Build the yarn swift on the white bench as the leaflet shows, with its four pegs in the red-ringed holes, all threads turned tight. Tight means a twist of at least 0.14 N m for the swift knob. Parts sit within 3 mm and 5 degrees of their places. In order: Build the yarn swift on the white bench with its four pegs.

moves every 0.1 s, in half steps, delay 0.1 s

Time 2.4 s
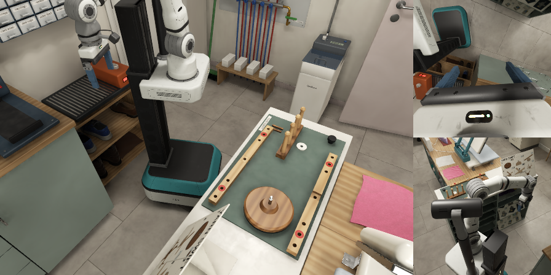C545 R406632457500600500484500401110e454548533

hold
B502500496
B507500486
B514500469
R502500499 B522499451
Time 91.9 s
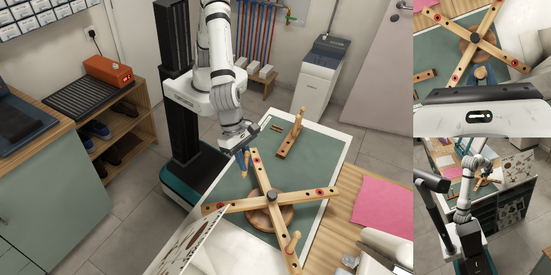C545 R523663375529591469427500432015e500562470

R432504429498508501500
R446508442498506501500
R463514460
R476518475
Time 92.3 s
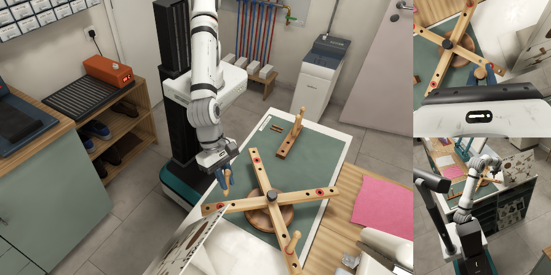C545 R511664362528591468424500435015e496567463

R489520489500502500500
R497518497
R500512500
hold
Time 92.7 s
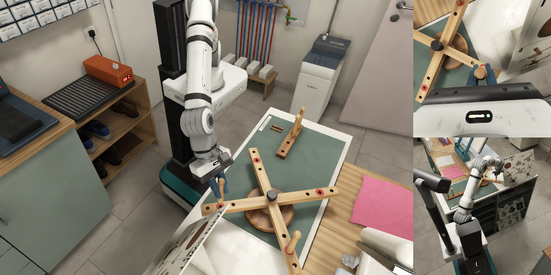C545 R508668358527591468423501436015e494571459

R501502502
hold
hold
hold
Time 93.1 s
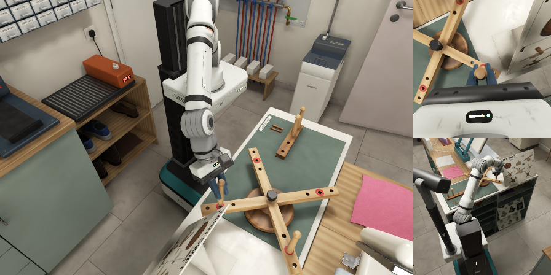C545 R508669359527591468423500436015e494571459

hold
R500502500
R499506498
R499508498
R500510500
R501510502
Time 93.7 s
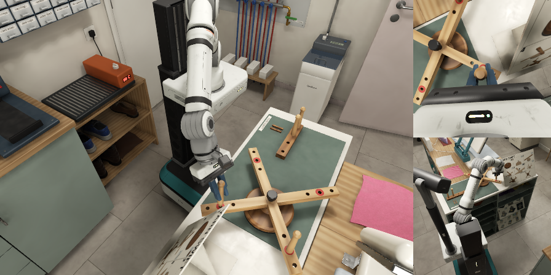C545 R508670358527591468423500436015e494571458

R500510500
R500510500
R500510500
R500510500
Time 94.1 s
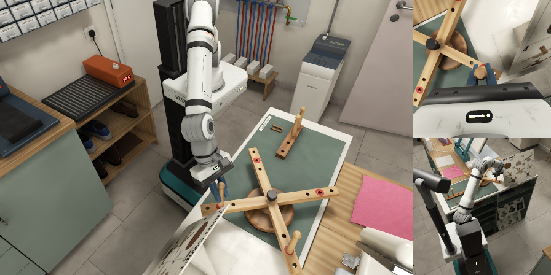C545 R508673358527591468423500436015e494572457

R500510500
R500510500
R500510500
R500508500
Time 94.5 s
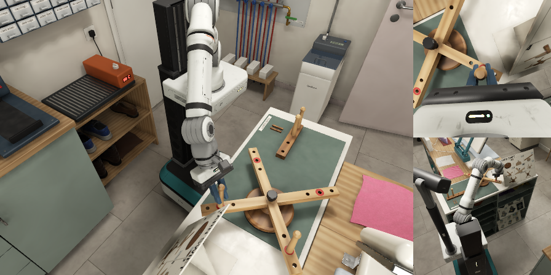C545 R508675358527591468423500436015e494573457

R500508500
R500506500
hold
hold
